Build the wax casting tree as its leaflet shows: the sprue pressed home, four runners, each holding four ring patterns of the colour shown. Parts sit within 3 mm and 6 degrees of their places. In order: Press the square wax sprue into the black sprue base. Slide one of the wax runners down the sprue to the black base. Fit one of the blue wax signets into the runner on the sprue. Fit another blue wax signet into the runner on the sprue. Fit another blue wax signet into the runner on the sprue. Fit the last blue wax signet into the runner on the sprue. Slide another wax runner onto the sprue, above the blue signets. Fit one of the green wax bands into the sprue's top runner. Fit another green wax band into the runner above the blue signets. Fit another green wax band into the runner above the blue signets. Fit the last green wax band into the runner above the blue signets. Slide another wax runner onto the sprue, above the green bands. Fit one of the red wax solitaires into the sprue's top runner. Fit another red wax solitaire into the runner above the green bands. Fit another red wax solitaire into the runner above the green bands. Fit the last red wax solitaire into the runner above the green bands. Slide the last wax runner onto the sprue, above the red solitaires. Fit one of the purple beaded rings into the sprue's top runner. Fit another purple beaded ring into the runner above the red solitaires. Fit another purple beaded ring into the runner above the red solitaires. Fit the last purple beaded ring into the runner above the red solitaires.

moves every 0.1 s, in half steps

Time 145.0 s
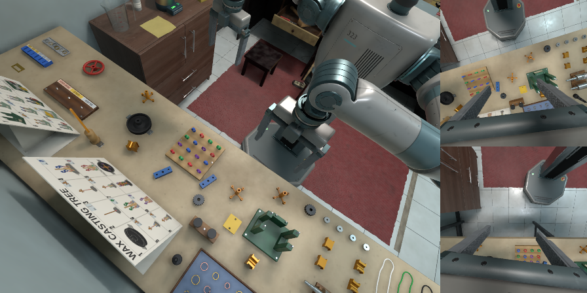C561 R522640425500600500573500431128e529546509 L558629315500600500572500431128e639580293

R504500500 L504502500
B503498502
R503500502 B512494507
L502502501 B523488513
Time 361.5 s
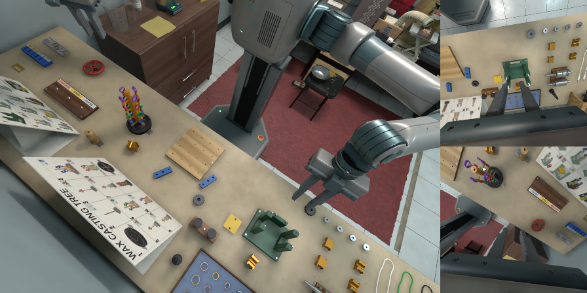C561 R408633424504598521402500518035e411575498 L578644285485597479581500442035e668590334

hold
hold
R503502503
hold
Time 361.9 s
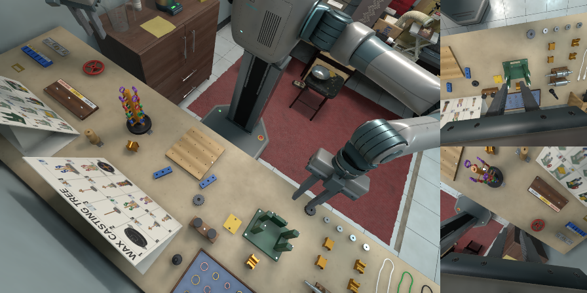C561 R408633424504598521402500518035e411575498 L578644285485597479581500442035e668590335

hold
R503500503
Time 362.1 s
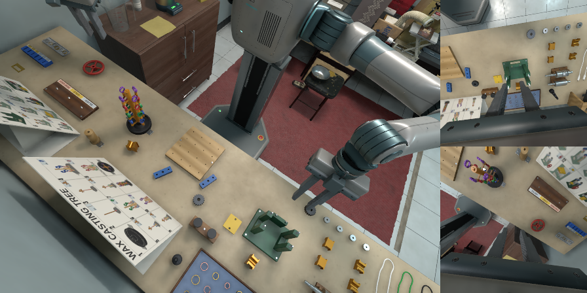C561 R408633424504598521402500518035e411575498 L578644285485597479581500442035e668590335

done
